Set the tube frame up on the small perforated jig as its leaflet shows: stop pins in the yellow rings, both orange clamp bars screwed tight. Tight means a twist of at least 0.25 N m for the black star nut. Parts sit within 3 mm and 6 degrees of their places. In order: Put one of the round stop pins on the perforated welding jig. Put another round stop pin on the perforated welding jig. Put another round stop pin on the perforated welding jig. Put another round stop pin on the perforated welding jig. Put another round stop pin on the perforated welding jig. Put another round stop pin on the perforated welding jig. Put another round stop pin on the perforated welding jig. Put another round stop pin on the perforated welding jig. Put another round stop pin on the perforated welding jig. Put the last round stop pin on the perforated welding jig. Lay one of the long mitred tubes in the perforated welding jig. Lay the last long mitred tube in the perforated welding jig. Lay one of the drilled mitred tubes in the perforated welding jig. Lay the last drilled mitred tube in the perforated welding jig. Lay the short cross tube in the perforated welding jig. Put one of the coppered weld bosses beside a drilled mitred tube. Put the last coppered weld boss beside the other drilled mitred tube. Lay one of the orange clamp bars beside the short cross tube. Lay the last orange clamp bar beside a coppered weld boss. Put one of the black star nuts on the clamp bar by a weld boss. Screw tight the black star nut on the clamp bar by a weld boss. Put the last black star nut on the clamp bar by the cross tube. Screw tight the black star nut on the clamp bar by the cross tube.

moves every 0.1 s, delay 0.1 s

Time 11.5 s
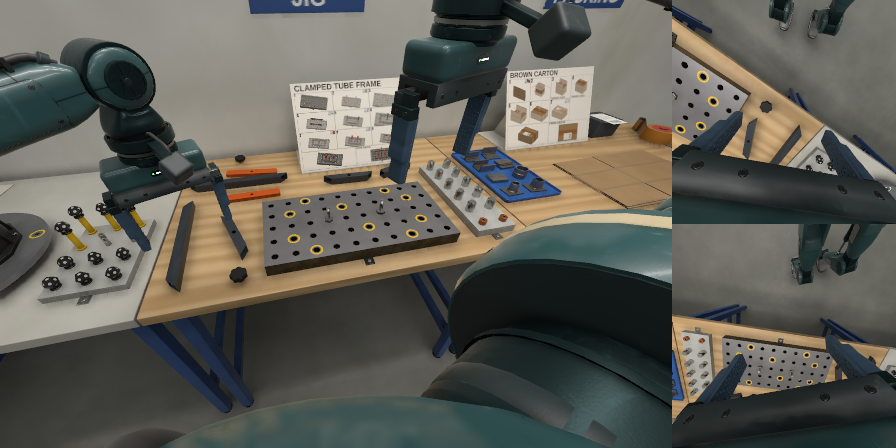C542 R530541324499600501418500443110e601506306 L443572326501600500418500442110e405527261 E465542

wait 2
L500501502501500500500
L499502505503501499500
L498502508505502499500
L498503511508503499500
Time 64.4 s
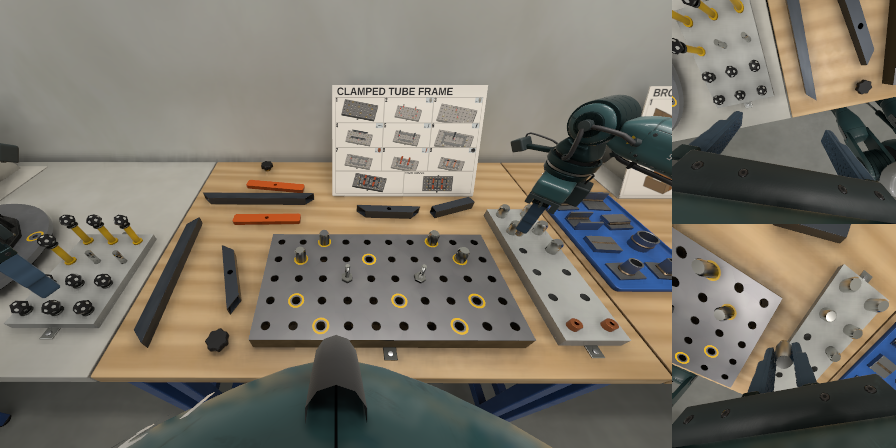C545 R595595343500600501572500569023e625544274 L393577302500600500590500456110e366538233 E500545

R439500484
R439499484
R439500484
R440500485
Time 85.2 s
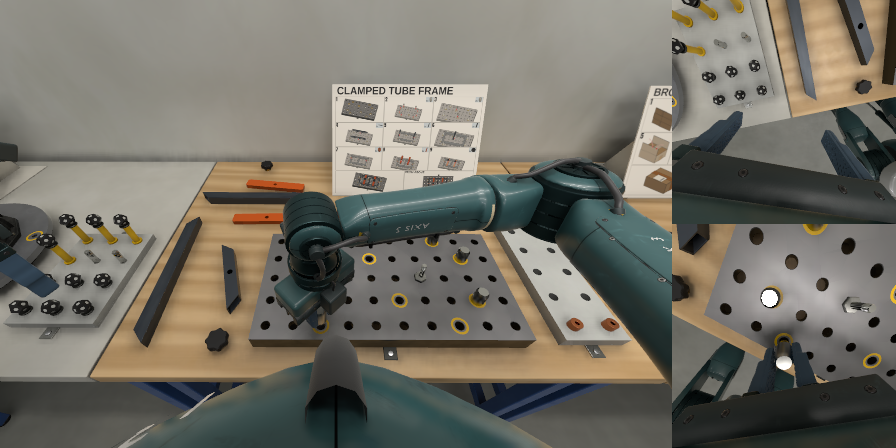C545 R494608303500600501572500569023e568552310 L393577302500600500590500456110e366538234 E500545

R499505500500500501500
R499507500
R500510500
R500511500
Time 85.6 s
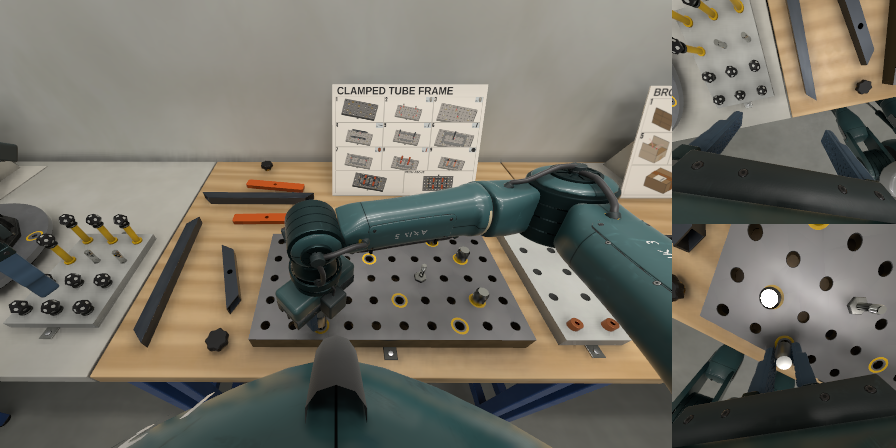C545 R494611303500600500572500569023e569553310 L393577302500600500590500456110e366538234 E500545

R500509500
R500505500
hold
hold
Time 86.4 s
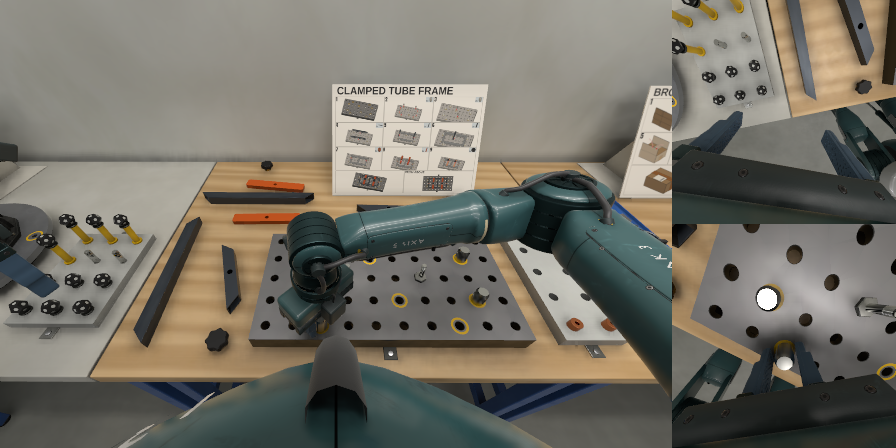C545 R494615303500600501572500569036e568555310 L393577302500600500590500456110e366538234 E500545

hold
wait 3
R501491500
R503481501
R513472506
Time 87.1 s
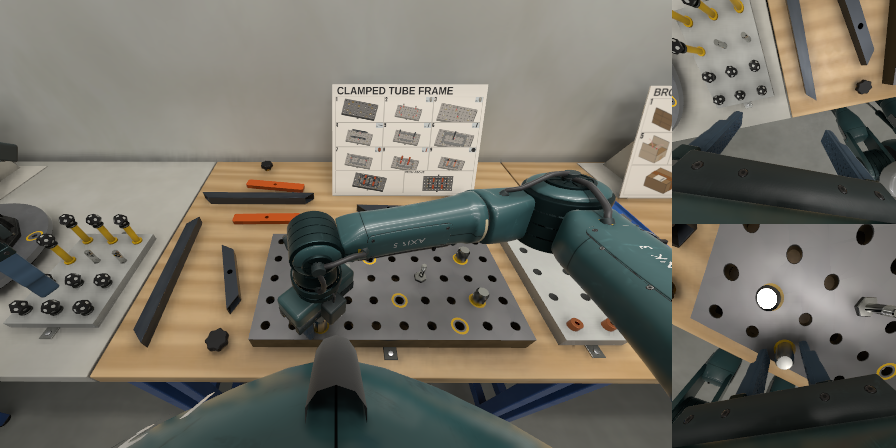C545 R494614302500600501572500569042e569555310 L393577302500600500590500456110e366538233 E500545

R526470512
R541479519
R552491524
R556498525
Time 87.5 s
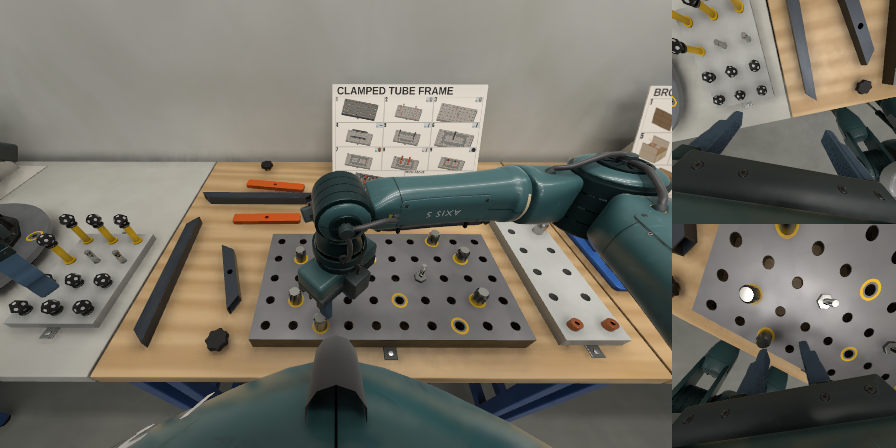C545 R505603307499600501572500569042e580548308 L393577302501600500590500456110e366538234 E500545

R556500525
R556500526500500499500
R557500527
R557500527e536493472
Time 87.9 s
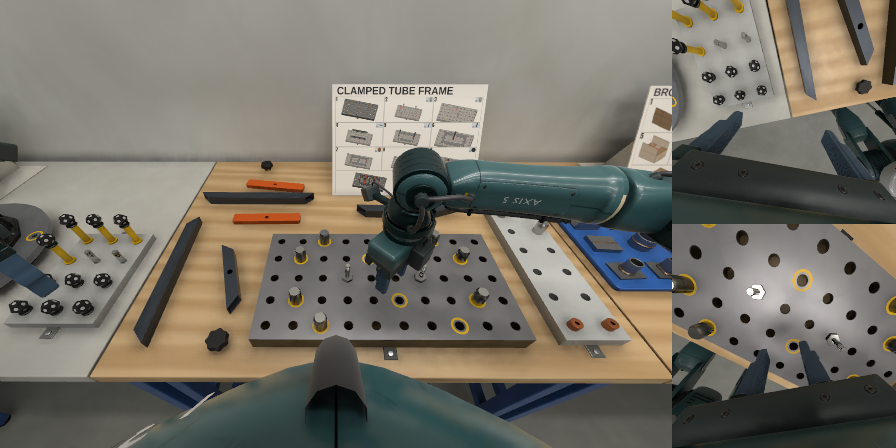C545 R529602318499600500572500569042e601547298 L393577302501600500590499456110e366538233 E500545

R557501526e532493472
R556501526e525494475
R557500526
R557500526
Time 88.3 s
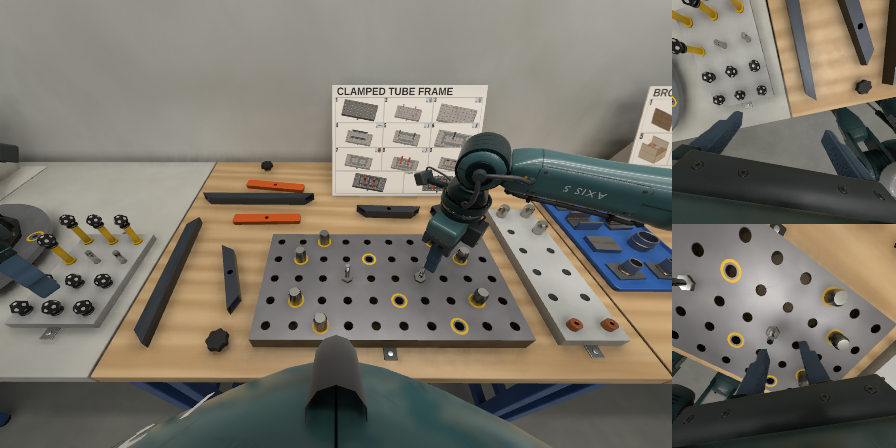C545 R553603329499600500572500569042e615545287 L393578302501600500590500456110e366538233 E500545

R557501526
R556500527
R557500527
R556500526
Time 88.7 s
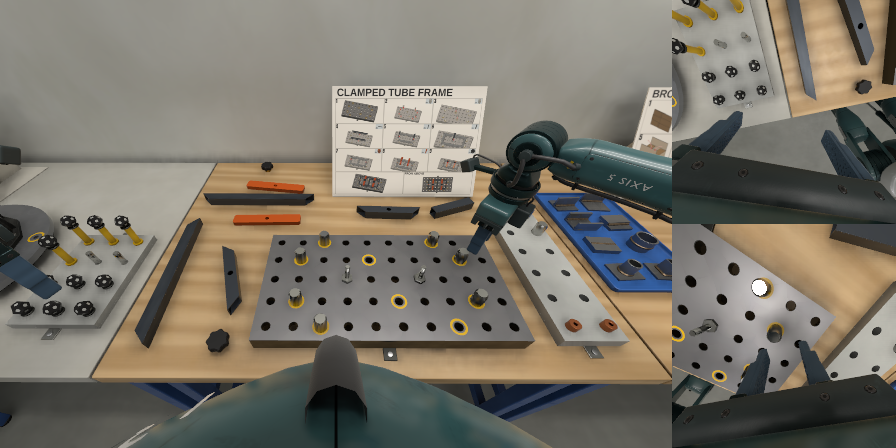C545 R578603340499600500572501569042e621544279 L393578302500600500590500456110e366538233 E500545

R556501526
R556501527
R556500527
R552500525
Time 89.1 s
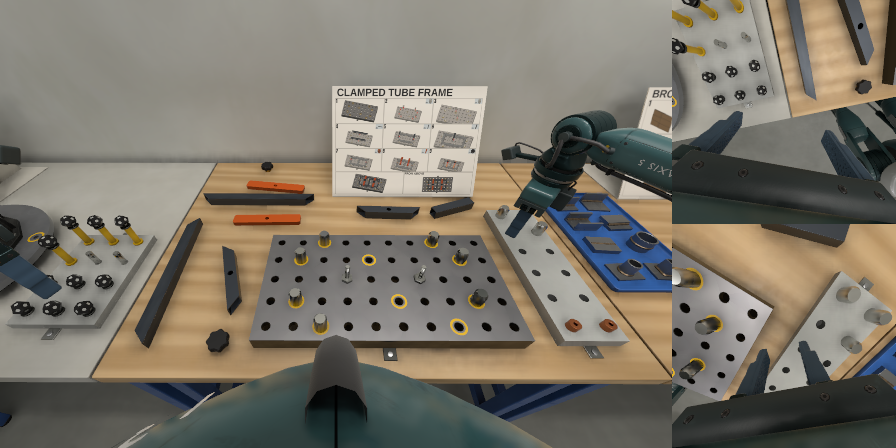C545 R603603351499600500572501569042e622545279 L393578302500600500590500456110e366538233 E500545

R547502523
R537506519
R528509515
R516512509
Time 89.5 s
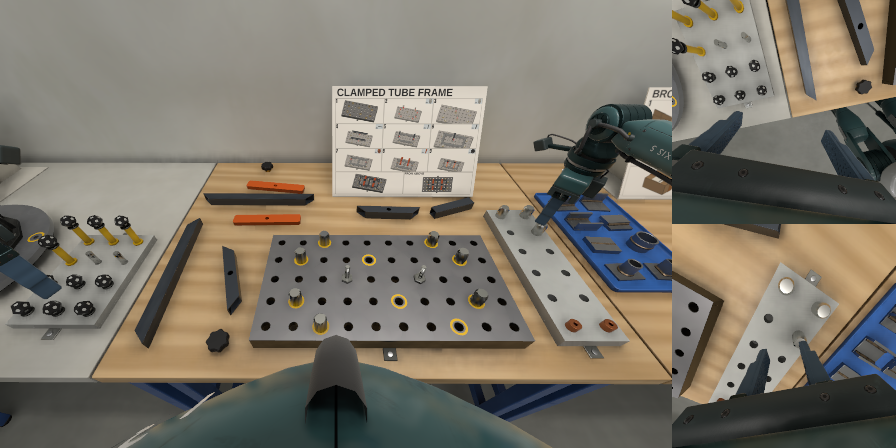C545 R621604359499600500572501569042e616545285 L393578302500600500590500456110e366538233 E500545

R505513504
R500509501
hold
hold
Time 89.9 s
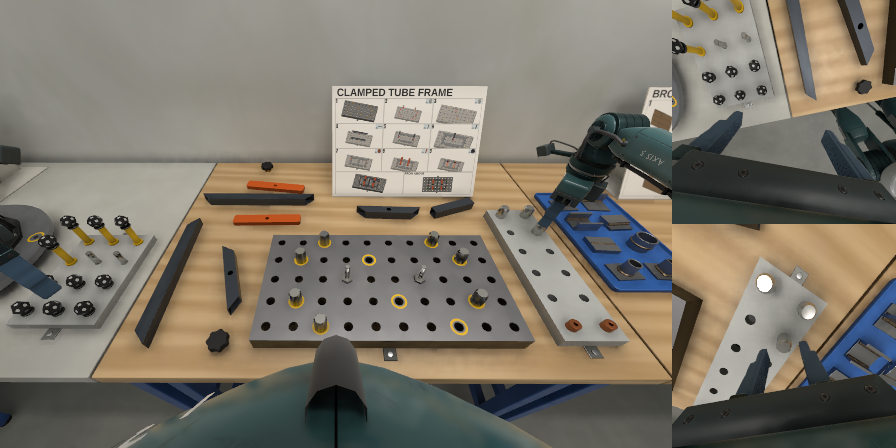C545 R627609362499600500572500569042e613547288 L393578302500600500590500456110e366538233 E500545

hold
hold
R500506500
R500513500
R499517500
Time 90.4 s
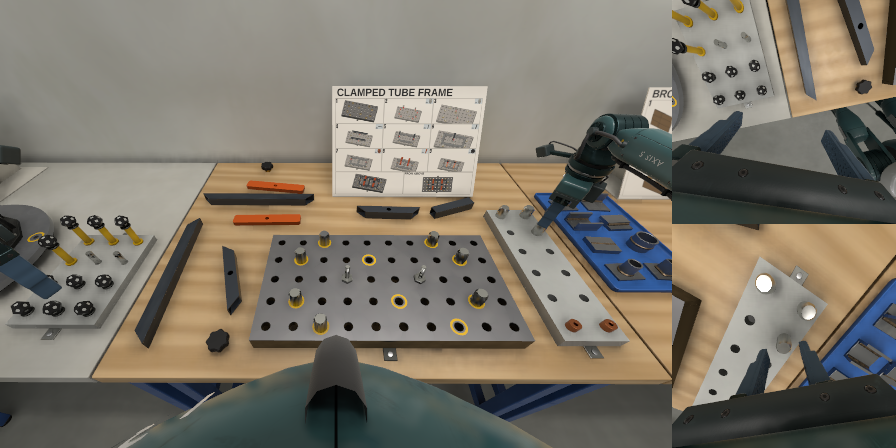C545 R627610362499600501572500569042e613548288 L393578302500600500590500456110e366538233 E500545

R499517500
R500514500
R500510500
R500505500
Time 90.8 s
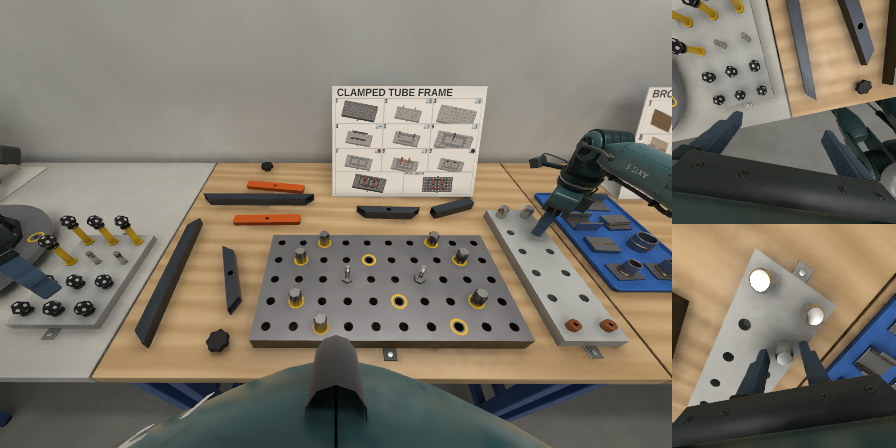C545 R627616362499600500572500569042e612551289 L393578302500600500590500456110e366538233 E500545

R500502500
hold
R500500500500500499460
R500500500500500499460
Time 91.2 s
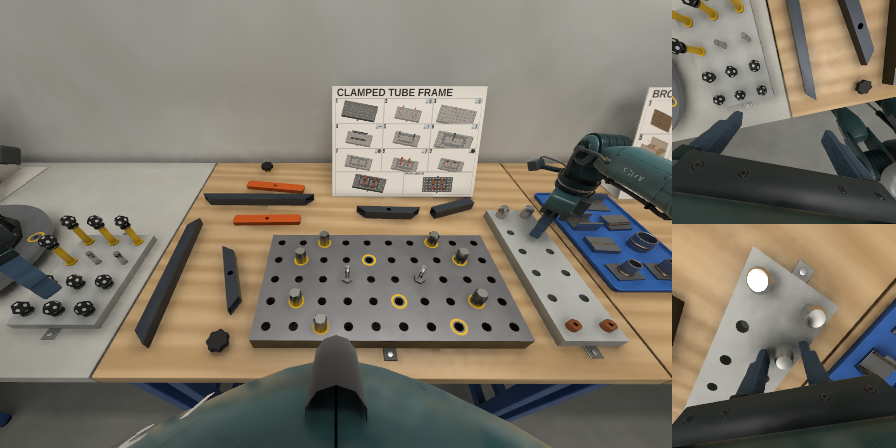C545 R627618362500600501572500569042e612551289 L393578302500600500590500456110e366538233 E500545

R500500500500500500461
hold
R500500500
hold
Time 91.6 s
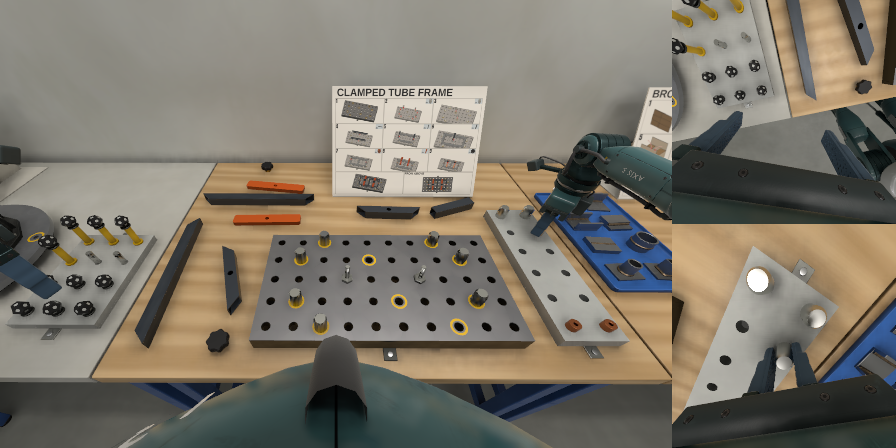C545 R627618362500600500572500569023e612551289 L393578302500600500590500456110e366538233 E500545

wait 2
R500491500
R500480500
R498464498
R493454494
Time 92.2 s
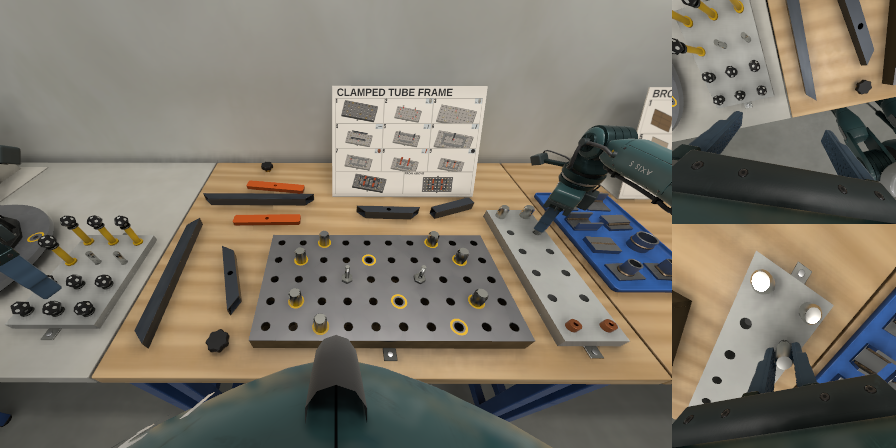C545 R627613362500600500572500569023e612549289 L393578302500600500590500456110e366538233 E500545

R482457484
R469467473
R460482465
R455493460
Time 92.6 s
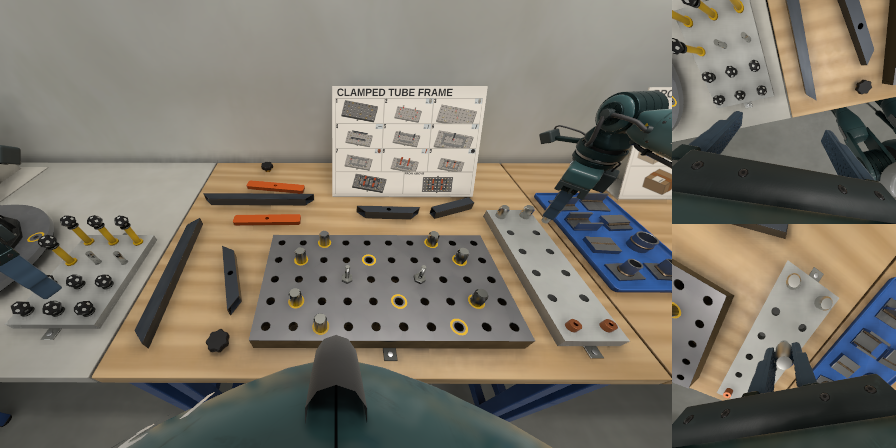C545 R617596354501600501572499569023e621543280 L393578302500600500590500456110e366538233 E500545

R452499458
R452500458
R452500458
R451501458
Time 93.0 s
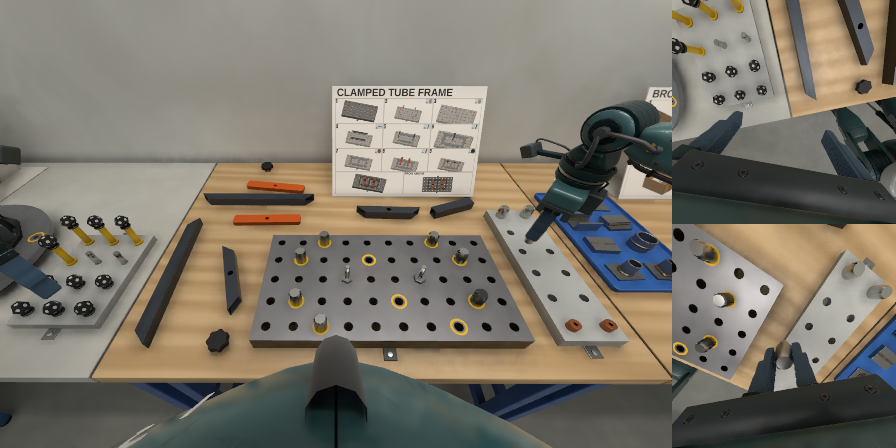C545 R598596337501600501572499569023e627542269 L393578302500600500590500456110e366538233 E500545

R451501458
R451500458
R452500459
R453501459
